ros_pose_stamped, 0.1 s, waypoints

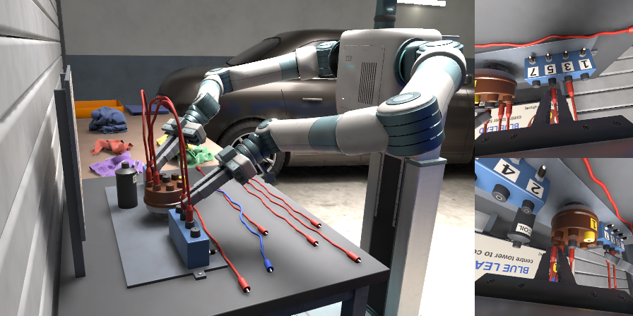R 782 -36 148, 73 42 -55, -50 87 0, 14. L 744 173 121, 84 0 -54, 0 100 0, 14. Base. Camera 964 982 471, -38 -88 -28, -92 39 2
right_pose: {position: {x: 0.7821, y: -0.0360, z: 0.1476}, orientation: {x: -0.228, y: 0.849, z: 0.121, w: 0.460}}
right_gripper: {position: 0.0142}
left_pose: {position: {x: 0.7442, y: 0.1729, z: 0.1205}, orientation: {x: 0.001, y: 0.878, z: -0.001, w: 0.479}}
left_gripper: {position: 0.0142}
base: {forward: 0.0000, left: 0.0000, turn_left: 0.000}

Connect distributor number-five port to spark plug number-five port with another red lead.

right_pose: {position: {x: 0.7809, y: -0.0365, z: 0.1347}, orientation: {x: -0.228, y: 0.849, z: 0.120, w: 0.461}}
right_gripper: {position: 0.0000}
left_pose: {position: {x: 0.7429, y: 0.1724, z: 0.1066}, orientation: {x: 0.001, y: 0.878, z: -0.001, w: 0.479}}
left_gripper: {position: 0.0002}
base: {forward: 0.0000, left: 0.0001, turn_left: 0.000}
